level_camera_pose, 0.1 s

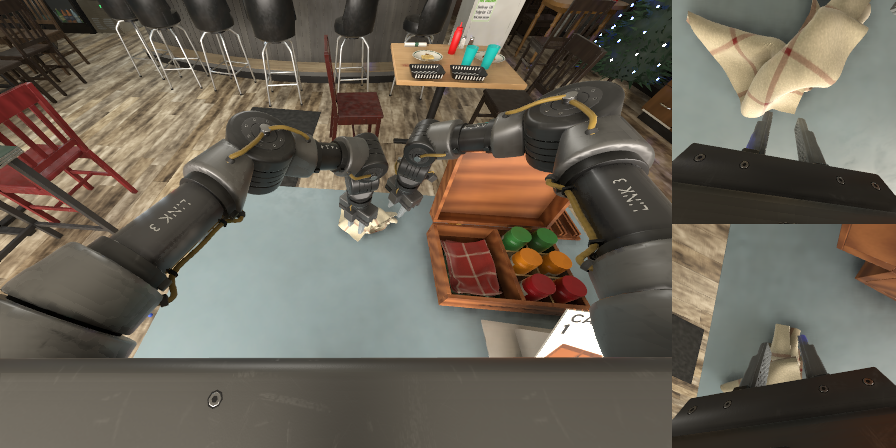R 206 596 491, -1 99 11, 55 10 -83, 39. L 65 599 419, 1 100 0, 72 0 -69, 32. Base. Head 0 54. Camera 662, 0 81 58, 100 0 0
R551649373499599511555510417039 L516650355501600500572500431032 B500500500 E500500

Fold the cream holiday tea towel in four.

R551651373502600509551506415039
